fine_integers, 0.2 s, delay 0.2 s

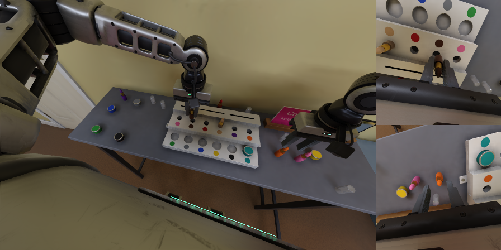R 376 -240 85, 0 0 -100, -8 100 0, 35. L 400 101 90, 0 1 -100, -8 100 1, 18. Base. Head 18 55. Camera 108 22 444, 54 18 -82, 31 -95 0
37604,-24036,8452,1242,-31386,-13,3543,39968,10061,9028,1268,-31365,-83,1845,0,0,0,3128,9615

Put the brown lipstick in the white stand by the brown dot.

37603,-24000,8428,1238,-31381,-8,3543,39938,9477,8308,1072,-31376,-45,1354,2,10,3,3103,9588
